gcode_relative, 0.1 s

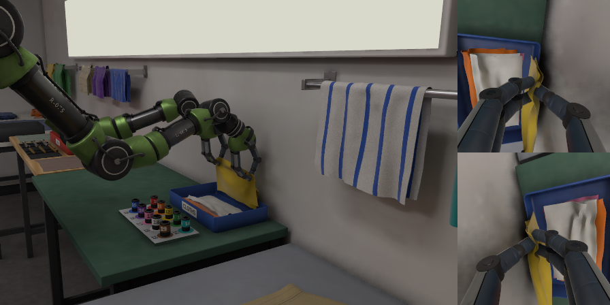R 765 -157 138, 22 -2 -98, -97 11 -22, 0, tips 0 -7 145, 12 6 146, -12 6 146. L 765 30 148, 22 0 -97, 97 1 22, 0, tips 0 7 146, 12 -7 147, -12 -5 147. Base. Camera 25 -1205 487, 52 82 -21, 84 -54 0

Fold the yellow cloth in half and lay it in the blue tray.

T1 G91 G1 X-0.8 Y0.1 Z-1.5
T2 G91 G1 X0.7 Y0.7 Z-2.1
